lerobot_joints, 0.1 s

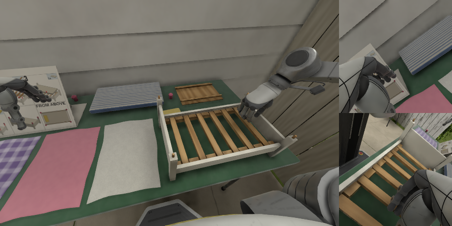R joints 96 110 -113 111 -47 67 87, 392 -419 127, 1 -12 -99, -8 99 -12, 28, tips 12 12 134, 24 56 134, 6 56 133, -12 57 129. L joints 41 97 -18 121 -95 76 -138, 492 352 233, 0 0 -100, -100 0 0, 104, tips 9 10 133, 25 -112 135, 6 -113 135, -11 -113 131. Torso joints 568. Base. Head -12 46. Camera 132 -17 508, 68 -14 -72, -21 -98 0
{"right_j1.pos": 96.1, "right_j2.pos": 109.8, "right_j3.pos": -113.0, "right_j4.pos": 111.1, "right_j5.pos": -46.8, "right_j6.pos": 67.5, "right_j7.pos": 87.4, "right_grip.pos": 27, "right_thumb_x.pos": 12.3, "right_thumb_y.pos": 12.1, "right_thumb_z.pos": 134.1, "right_index_x.pos": 24.1, "right_index_y.pos": 55.9, "right_index_z.pos": 134.3, "right_middle_x.pos": 6.4, "right_middle_y.pos": 56.2, "right_middle_z.pos": 133.3, "right_ring_x.pos": -11.7, "right_ring_y.pos": 56.8, "right_ring_z.pos": 129.5, "left_j1.pos": 41.4, "left_j2.pos": 96.7, "left_j3.pos": -17.6, "left_j4.pos": 120.6, "left_j5.pos": -94.7, "left_j6.pos": 75.9, "left_j7.pos": -138.1, "left_grip.pos": 100, "left_thumb_x.pos": 8.8, "left_thumb_y.pos": 9.9, "left_thumb_z.pos": 133.1, "left_index_x.pos": 24.9, "left_index_y.pos": -112.5, "left_index_z.pos": 134.8, "left_middle_x.pos": 6.5, "left_middle_y.pos": -112.6, "left_middle_z.pos": 135.3, "left_ring_x.pos": -11.4, "left_ring_y.pos": -113.2, "left_ring_z.pos": 131.3, "t1.pos": 568.2, "forward.pos": 0.0, "left.pos": 0.0, "turn_left.pos": 0.0, "pan.pos": -11.9, "tilt.pos": 45.9}

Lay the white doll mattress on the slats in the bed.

{"right_j1.pos": 97.3, "right_j2.pos": 107.4, "right_j3.pos": -110.9, "right_j4.pos": 109.6, "right_j5.pos": -45.3, "right_j6.pos": 72.4, "right_j7.pos": 85.0, "right_grip.pos": 27, "right_thumb_x.pos": 12.7, "right_thumb_y.pos": 12.1, "right_thumb_z.pos": 133.6, "right_index_x.pos": 24.0, "right_index_y.pos": 55.8, "right_index_z.pos": 134.3, "right_middle_x.pos": 6.4, "right_middle_y.pos": 56.2, "right_middle_z.pos": 133.4, "right_ring_x.pos": -11.8, "right_ring_y.pos": 56.9, "right_ring_z.pos": 129.4, "left_j1.pos": 41.4, "left_j2.pos": 96.7, "left_j3.pos": -17.6, "left_j4.pos": 120.6, "left_j5.pos": -94.7, "left_j6.pos": 75.9, "left_j7.pos": -138.1, "left_grip.pos": 100, "left_thumb_x.pos": 8.8, "left_thumb_y.pos": 9.9, "left_thumb_z.pos": 133.1, "left_index_x.pos": 24.9, "left_index_y.pos": -112.5, "left_index_z.pos": 134.8, "left_middle_x.pos": 6.5, "left_middle_y.pos": -112.6, "left_middle_z.pos": 135.3, "left_ring_x.pos": -11.4, "left_ring_y.pos": -113.2, "left_ring_z.pos": 131.3, "t1.pos": 568.2, "forward.pos": 0.1, "left.pos": 0.0, "turn_left.pos": 0.0, "pan.pos": -11.9, "tilt.pos": 45.9}
